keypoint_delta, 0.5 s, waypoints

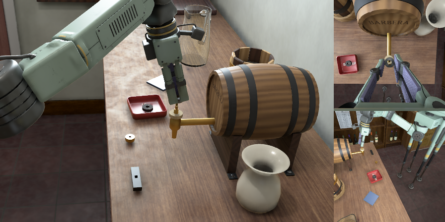R 47 448 817, 26 96 4, 15 0 -99, 24. Camera 637, 3 52 85, 100 -6 0

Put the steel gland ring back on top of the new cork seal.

R500508501500500496499500505
